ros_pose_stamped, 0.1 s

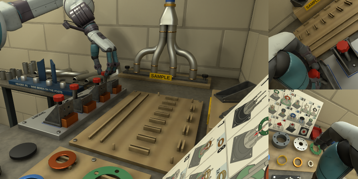R 690 -276 322, 0 0 -100, 95 -32 0, 119, tips 21 -14 152, 30 130 154, 6 130 155. L 620 358 92, -1 1 -100, -100 -3 1, 19, tips 22 -38 153, 33 -78 154, 9 -78 154. Base. Camera 1091 -311 295, -41 85 -33, 90 44 2
right_pose: {position: {x: 0.6903, y: -0.2757, z: 0.3221}, orientation: {x: -0.813, y: -0.582, z: -0.001, w: 0.000}}
right_gripper: {position: 0.1190}
right_thumb: {thumb_x: 0.0213, thumb_y: -0.0136, thumb_z: 0.1519}
right_index: {index_x: 0.0299, index_y: 0.1296, index_z: 0.1536}
right_middle: {middle_x: 0.0057, middle_y: 0.1303, middle_z: 0.1545}
left_pose: {position: {x: 0.6203, y: 0.3585, z: 0.0924}, orientation: {x: 0.716, y: -0.698, z: -0.007, w: 0.000}}
left_gripper: {position: 0.0194}
left_thumb: {thumb_x: 0.0219, thumb_y: -0.0382, thumb_z: 0.1532}
left_index: {index_x: 0.0332, index_y: -0.0777, index_z: 0.1541}
left_middle: {middle_x: 0.0085, middle_y: -0.0782, middle_z: 0.1543}
base: {forward: 0.0000, left: 0.0000, turn_left: 0.000}

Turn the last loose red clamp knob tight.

right_pose: {position: {x: 0.6911, y: -0.2759, z: 0.3220}, orientation: {x: -0.813, y: -0.582, z: -0.001, w: 0.000}}
left_pose: {position: {x: 0.6223, y: 0.3589, z: 0.0924}, orientation: {x: 0.609, y: -0.793, z: -0.003, w: 0.002}}
left_gripper: {position: 0.0046}
left_thumb: {thumb_x: 0.0245, thumb_y: -0.0631, thumb_z: 0.1452}
left_index: {index_x: 0.0316, index_y: -0.0672, index_z: 0.1508}
left_middle: {middle_x: 0.0082, middle_y: -0.0670, middle_z: 0.1497}
base: {forward: 0.0000, left: -0.0001, turn_left: 0.000}
